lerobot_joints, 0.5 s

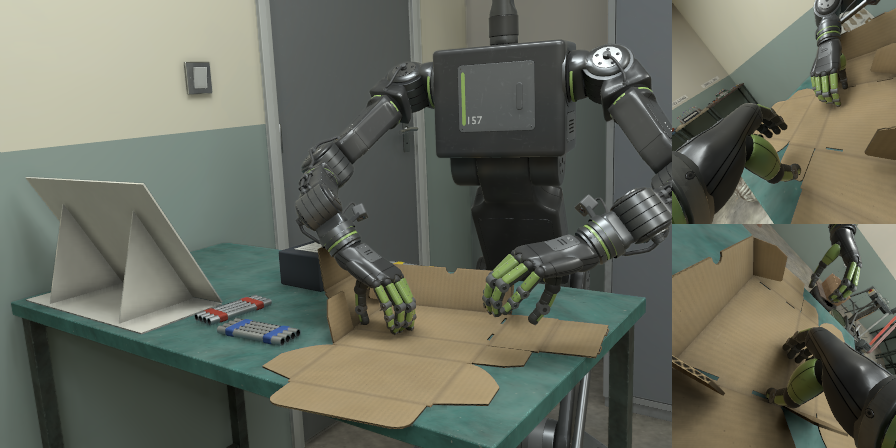R joints 57 20 -59 55 88 -66 -64, 559 -78 15, 0 2 -100, 11 99 2, 64, tips 17 9 124, 20 93 125, 5 83 124, -12 82 122, -27 84 109. L joints 42 30 -34 65 95 -55 -52, 596 150 70, 10 -42 -90, -58 71 -40, 60, tips 15 -9 124, 21 -84 125, 4 -85 126, -12 -85 121, -27 -83 111. Torso joints 422. Base. Camera 1549 375 399, -86 -47 -19, -46 88 -6
{"right_j1.pos": 56.7, "right_j2.pos": 19.7, "right_j3.pos": -59.3, "right_j4.pos": 55.1, "right_j5.pos": 88.4, "right_j6.pos": -66.2, "right_j7.pos": -64.2, "right_grip.pos": 67, "right_thumb_x.pos": 16.5, "right_thumb_y.pos": 8.5, "right_thumb_z.pos": 124.3, "right_index_x.pos": 19.9, "right_index_y.pos": 93.2, "right_index_z.pos": 124.9, "right_middle_x.pos": 4.8, "right_middle_y.pos": 82.7, "right_middle_z.pos": 123.7, "right_ring_x.pos": -12.4, "right_ring_y.pos": 82.1, "right_ring_z.pos": 121.8, "right_little_x.pos": -27.2, "right_little_y.pos": 84.0, "right_little_z.pos": 109.2, "left_j1.pos": 42.0, "left_j2.pos": 30.1, "left_j3.pos": -34.3, "left_j4.pos": 65.2, "left_j5.pos": 95.0, "left_j6.pos": -54.6, "left_j7.pos": -52.1, "left_grip.pos": 63, "left_thumb_x.pos": 15.0, "left_thumb_y.pos": -9.3, "left_thumb_z.pos": 124.4, "left_index_x.pos": 20.9, "left_index_y.pos": -84.2, "left_index_z.pos": 125.1, "left_middle_x.pos": 4.4, "left_middle_y.pos": -84.6, "left_middle_z.pos": 125.5, "left_ring_x.pos": -12.4, "left_ring_y.pos": -84.9, "left_ring_z.pos": 121.3, "left_little_x.pos": -26.7, "left_little_y.pos": -83.4, "left_little_z.pos": 110.7, "t1.pos": 422.3, "forward.pos": 0.0, "left.pos": 0.0, "turn_left.pos": 0.0}

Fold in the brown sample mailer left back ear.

{"right_j1.pos": 56.2, "right_j2.pos": 18.5, "right_j3.pos": -60.2, "right_j4.pos": 52.5, "right_j5.pos": 87.5, "right_j6.pos": -65.9, "right_j7.pos": -65.4, "right_grip.pos": 52, "right_thumb_x.pos": 15.5, "right_thumb_y.pos": 25.9, "right_thumb_z.pos": 123.2, "right_index_x.pos": 20.9, "right_index_y.pos": 81.6, "right_index_z.pos": 125.9, "right_middle_x.pos": 3.9, "right_middle_y.pos": 81.7, "right_middle_z.pos": 124.7, "right_ring_x.pos": -12.5, "right_ring_y.pos": 81.9, "right_ring_z.pos": 121.8, "right_little_x.pos": -27.4, "right_little_y.pos": 84.0, "right_little_z.pos": 109.2, "left_j1.pos": 48.2, "left_j2.pos": 22.8, "left_j3.pos": -32.7, "left_j4.pos": 43.4, "left_j5.pos": 97.7, "left_j6.pos": -58.0, "left_j7.pos": -63.9, "left_grip.pos": 63, "left_thumb_x.pos": 14.9, "left_thumb_y.pos": -9.4, "left_thumb_z.pos": 124.4, "left_index_x.pos": 20.9, "left_index_y.pos": -83.7, "left_index_z.pos": 125.2, "left_middle_x.pos": 4.4, "left_middle_y.pos": -84.5, "left_middle_z.pos": 125.6, "left_ring_x.pos": -12.4, "left_ring_y.pos": -85.3, "left_ring_z.pos": 121.3, "left_little_x.pos": -28.0, "left_little_y.pos": -86.6, "left_little_z.pos": 109.5, "t1.pos": 421.8, "forward.pos": 0.0, "left.pos": 0.0, "turn_left.pos": 0.0}
